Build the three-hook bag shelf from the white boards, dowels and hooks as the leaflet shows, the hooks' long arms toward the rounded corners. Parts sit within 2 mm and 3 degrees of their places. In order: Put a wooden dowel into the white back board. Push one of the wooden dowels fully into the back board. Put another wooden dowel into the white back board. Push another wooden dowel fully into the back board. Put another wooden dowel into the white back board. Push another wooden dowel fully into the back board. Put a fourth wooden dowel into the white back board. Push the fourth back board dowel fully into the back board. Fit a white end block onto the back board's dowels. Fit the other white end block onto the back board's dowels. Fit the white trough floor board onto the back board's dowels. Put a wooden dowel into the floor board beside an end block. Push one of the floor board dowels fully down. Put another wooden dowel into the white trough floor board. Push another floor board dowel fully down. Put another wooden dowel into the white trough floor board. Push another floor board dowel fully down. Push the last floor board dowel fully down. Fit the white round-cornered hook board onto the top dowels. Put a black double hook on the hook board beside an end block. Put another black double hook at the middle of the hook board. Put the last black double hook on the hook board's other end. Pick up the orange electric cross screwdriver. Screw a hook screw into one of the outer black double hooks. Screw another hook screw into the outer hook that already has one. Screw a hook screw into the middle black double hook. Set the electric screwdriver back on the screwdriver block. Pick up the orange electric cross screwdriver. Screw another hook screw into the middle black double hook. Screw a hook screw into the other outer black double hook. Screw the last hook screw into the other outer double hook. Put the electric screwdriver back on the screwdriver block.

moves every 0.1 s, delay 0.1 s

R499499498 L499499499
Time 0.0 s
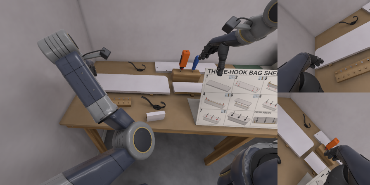C546 R574566347500600500479500598096t515488623i521606624m504606625r487607622l472604602e621564278 L453586343500600500521500402096t515512623i521394624m504394625r487393622l472396602e500583277

R499498498 L499498499
R499495499e500496501 L499495498e500496500
R499490499e500491501 L499491498e500491500
R499486498e500487501 L499486499e500487500
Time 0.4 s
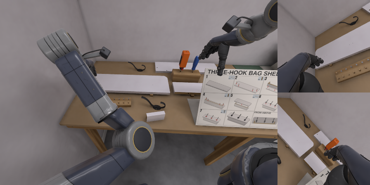C546 R574565347500600500479500598096t515488623i521606624m504606625r487607622l472604602e621564278 L453586342500600500521500402096t515512623i521394624m504394625r487393622l472396602e499583277

R499482498e500483501 L499482499e500483500
R499478498e499480501 L499478498e500480500
R499474499e499477502 L499475498e499477501
R499474499e499476502 L499475499e499476501
